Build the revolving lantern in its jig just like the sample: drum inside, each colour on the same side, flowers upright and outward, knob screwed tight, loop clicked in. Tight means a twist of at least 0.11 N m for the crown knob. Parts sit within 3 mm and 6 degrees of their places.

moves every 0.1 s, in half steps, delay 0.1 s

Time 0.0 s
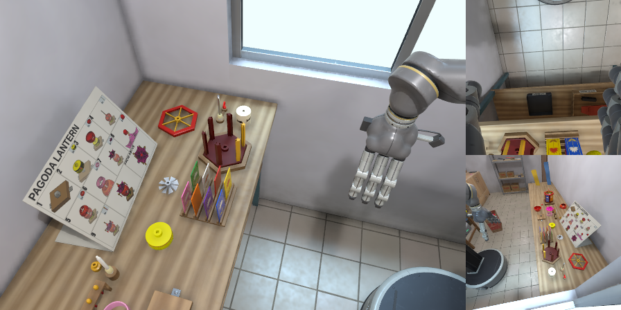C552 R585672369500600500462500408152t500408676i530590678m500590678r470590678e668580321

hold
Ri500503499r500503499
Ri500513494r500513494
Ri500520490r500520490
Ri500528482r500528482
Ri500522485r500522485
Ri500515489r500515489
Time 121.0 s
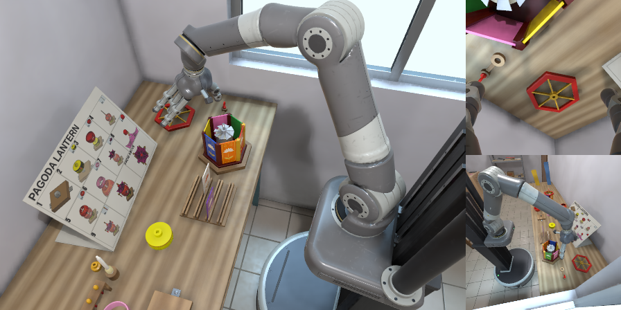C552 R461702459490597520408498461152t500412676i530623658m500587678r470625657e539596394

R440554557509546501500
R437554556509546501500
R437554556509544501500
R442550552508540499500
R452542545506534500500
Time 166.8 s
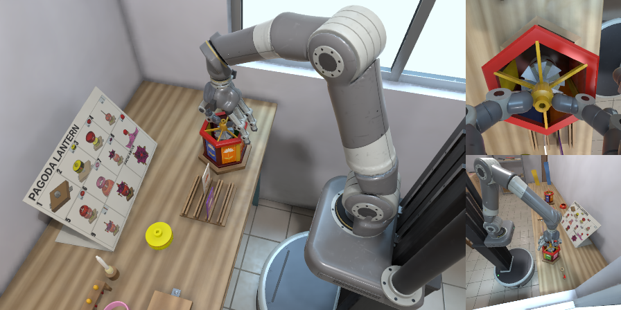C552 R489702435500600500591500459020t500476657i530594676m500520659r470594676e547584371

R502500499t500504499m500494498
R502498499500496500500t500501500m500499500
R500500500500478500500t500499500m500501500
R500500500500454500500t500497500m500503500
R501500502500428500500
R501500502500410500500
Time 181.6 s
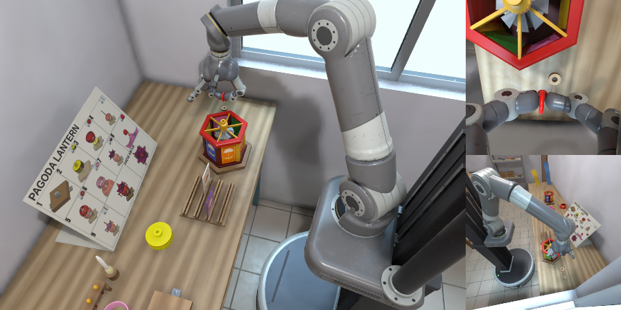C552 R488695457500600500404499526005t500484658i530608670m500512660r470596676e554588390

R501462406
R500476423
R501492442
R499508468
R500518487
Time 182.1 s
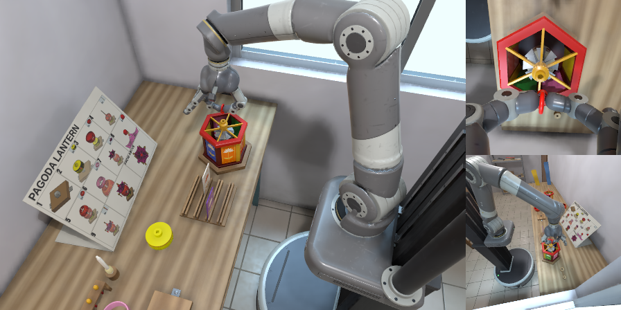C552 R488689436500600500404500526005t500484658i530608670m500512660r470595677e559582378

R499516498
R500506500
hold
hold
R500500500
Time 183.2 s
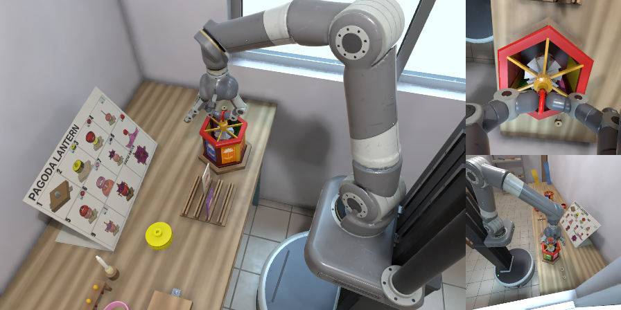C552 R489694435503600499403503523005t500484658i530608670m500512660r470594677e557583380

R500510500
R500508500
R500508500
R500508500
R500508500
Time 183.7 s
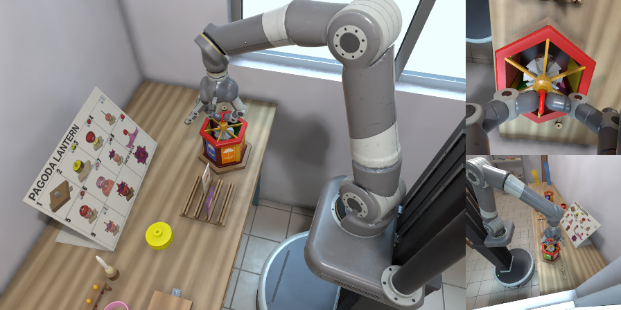C552 R489696435503600499403503523005t500484658i530608670m500512660r470594677e556584380

hold
R500504500
R500498500
hold
R500498500
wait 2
Rt500506496m500490495
R500494500t500502499m500498499
R500488500t500499500m500501500
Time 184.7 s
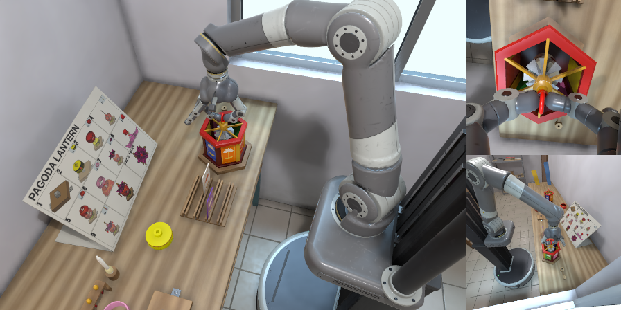C552 R489696435503600499403503523005t500484659i530608670m500512661r470594677e556584380

R500480500t500497500m500503500
R500470500t500493500i500504497m500507500r500507496
R501458497t500499500i500508495m500502500r500514493
R511442490t500494500i500507495m500507500r500517491
R521430482t500488500i500512491m500513499r500516490
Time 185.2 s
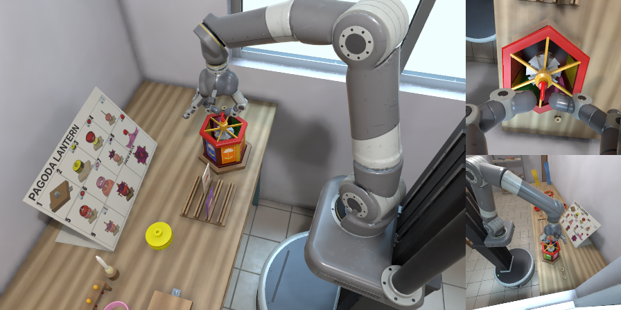C552 R489685434502600500403503523013t500480658i530613667m500517661r470607671e560582376

R535422473t500481504m500521505r500512491
R543422466t500481508m500520509r500509492
R544428463t500487507i500505496r500510492
R539438467i500505496m500506504
R526458478i500505496
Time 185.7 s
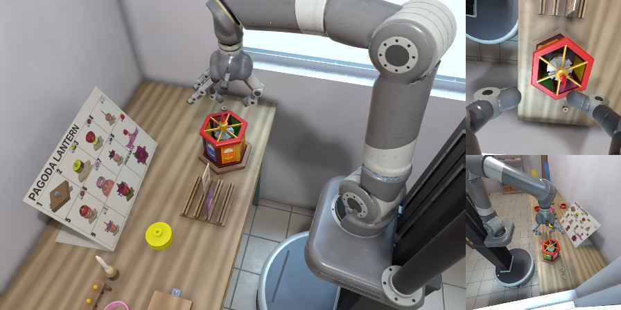C552 R500665426502600500403502523057t500459665i530622660m500540669r470624658e572577362

R515474488r500501499
R507490495t500499500
Rt500500499
R500500500t500500499r500502498
Rt500499500
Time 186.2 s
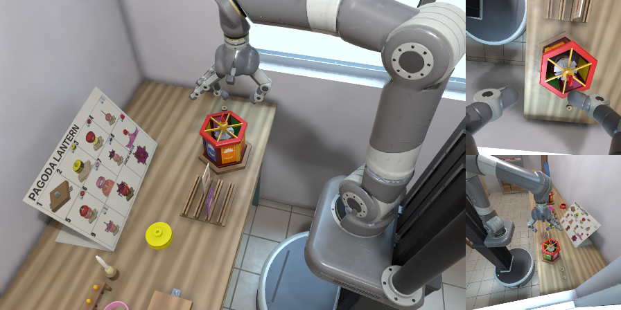C552 R502662424502600500403503523059t500458666i530624657m500540669r470623659e573577360

hold
hold
hold
hold
hold
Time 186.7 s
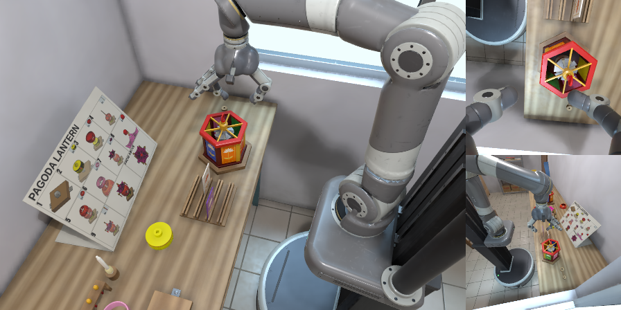C552 R502662424503600499403503523060t500457667i530624657m500540669r470623659e573577360

hold
hold
hold
hold
hold
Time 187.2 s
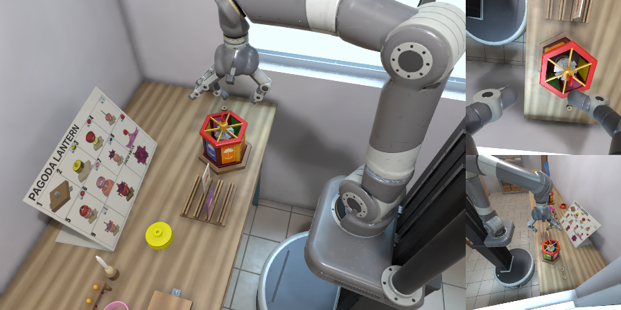C552 R502662424503600499403503523060t500457667i530624657m500540669r470623659e573577360

done
